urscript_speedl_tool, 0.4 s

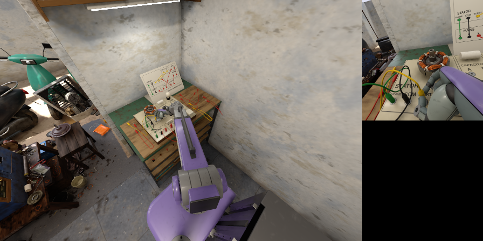R -205 744 639, -56 68 -47, -53 14 84, 0, tips 18 38 103, 19 59 104, 7 33 70, -8 28 64, -17 31 56. Base. Head -42 50. Camera 1673, 0 76 65, 100 0 0

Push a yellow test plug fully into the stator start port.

speedl(in_tool([0.000, 0.000, 0.000, 0.00, 0.00, 0.00]), a=5)
rq_move(255)
set_thumb([0.001, 0.011, -0.009])
set_index([0.001, -0.011, -0.007])
set_middle([0.000, 0.000, 0.000])
set_ring([0.000, 0.000, 0.000])
set_little([0.000, 0.000, 0.000])
set_base([0.000, 0.000, 0.000])
set_head([0.00, 0.00])
